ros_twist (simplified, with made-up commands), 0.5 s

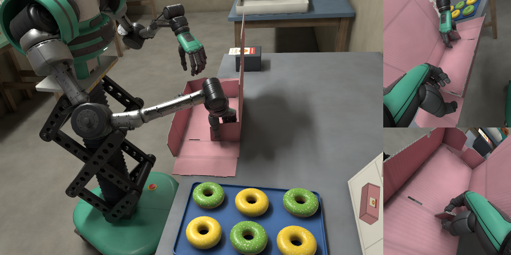R 491 -161 824, 1 -11 -99, 4 99 -11, 24, tips 15 42 122, 21 54 121, 2 108 126, -12 109 120, -28 79 109. L 351 129 924, -4 -3 -100, -72 69 1, 44, tips 15 -17 124, 21 -76 125, 4 -77 125, -12 -77 121, -28 -78 110. Base. Camera 625 -989 1442, -21 80 -56, 98 19 -10

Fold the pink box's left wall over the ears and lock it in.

right_twist: {linear: {x: 0.000, y: 0.000, z: 0.000}, angular: {x: 0.00, y: 0.00, z: 0.00}}
right_gripper: {position: 0.009}
right_thumb: {thumb_x: 0.000, thumb_y: 0.000, thumb_z: 0.000}
right_index: {index_x: 0.000, index_y: 0.000, index_z: 0.000}
right_middle: {middle_x: 0.000, middle_y: 0.000, middle_z: 0.000}
right_ring: {ring_x: 0.000, ring_y: 0.000, ring_z: 0.000}
right_little: {little_x: 0.000, little_y: 0.000, little_z: 0.000}
left_twist: {linear: {x: -0.004, y: 0.081, z: 0.009}, angular: {x: -0.12, y: -0.13, z: -0.72}}
left_gripper: {position: 0.044}
left_thumb: {thumb_x: 0.000, thumb_y: 0.000, thumb_z: 0.000}
left_index: {index_x: 0.000, index_y: 0.000, index_z: 0.000}
left_middle: {middle_x: 0.000, middle_y: 0.000, middle_z: 0.000}
left_ring: {ring_x: 0.000, ring_y: 0.000, ring_z: 0.000}
left_little: {little_x: 0.000, little_y: 0.000, little_z: 0.000}
cmd_vel: {linear: {x: 0.000, y: 0.000}, angular: {z: 0.000}}
